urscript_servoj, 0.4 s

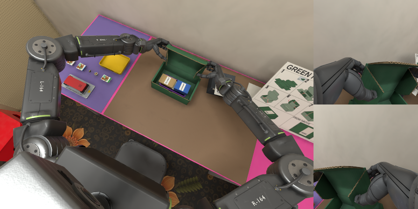R joints 98 44 -119 88 35 4 128, 641 -95 974, 7 87 -50, 100 -4 6, 50, tips 13 8 105, 18 70 105, 3 71 105, -10 71 102, -23 72 92. L joints 96 41 -117 82 13 12 148, 649 88 975, 0 -87 -50, -100 4 -7, 50, tips 13 -8 105, 17 -71 106, 3 -70 105, -11 -71 102, -23 -72 92. Torso joints 681. Base. Camera 208 -53 1556, 29 12 -95, 44 -90 2
servoj([1.7055, 0.7707, -2.0742, 1.5418, 0.6130, 0.0765, 2.2384]) # right
rq_move(97) # right
set_thumb([0.013, 0.008, 0.105]) # right
set_index([0.018, 0.070, 0.105]) # right
set_middle([0.003, 0.071, 0.105]) # right
set_ring([-0.010, 0.071, 0.102]) # right
set_little([-0.023, 0.072, 0.092]) # right
servoj([1.6771, 0.7200, -2.0482, 1.4240, 0.2340, 0.2069, 2.5837]) # left
rq_move(97) # left
set_thumb([0.013, -0.008, 0.105]) # left
set_index([0.017, -0.071, 0.106]) # left
set_middle([0.003, -0.070, 0.105]) # left
set_ring([-0.011, -0.071, 0.102]) # left
set_little([-0.023, -0.072, 0.092]) # left
set_torso([0.681])
set_base([0.000, 0.000, 0.0000])

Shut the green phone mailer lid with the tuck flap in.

servoj([1.2032, 0.9097, -1.4764, 1.7132, 0.3550, -0.0823, 1.9799]) # right
rq_move(98) # right
set_thumb([0.014, 0.008, 0.105]) # right
set_ring([-0.010, 0.072, 0.102]) # right
set_little([-0.023, 0.073, 0.092]) # right
servoj([1.3164, 0.8675, -1.6104, 1.6039, 0.1269, 0.0700, 2.2549]) # left
rq_move(99) # left
set_thumb([0.014, -0.009, 0.105]) # left
set_middle([0.003, -0.071, 0.105]) # left
